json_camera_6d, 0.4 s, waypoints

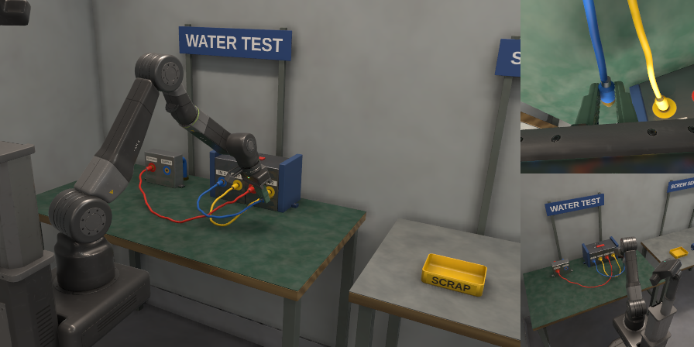R 14 84 1668, 32 78 53, -60 -27 76, 17. Base. Camera 712, 2 -95 -32
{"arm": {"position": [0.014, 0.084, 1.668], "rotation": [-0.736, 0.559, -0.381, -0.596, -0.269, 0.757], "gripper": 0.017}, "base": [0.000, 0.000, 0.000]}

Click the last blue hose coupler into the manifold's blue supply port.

{"arm": {"position": [-0.111, 0.041, 1.737], "rotation": [-0.662, 0.588, -0.464, -0.693, -0.246, 0.678], "gripper": 0.000}, "base": [0.000, 0.000, 0.000]}
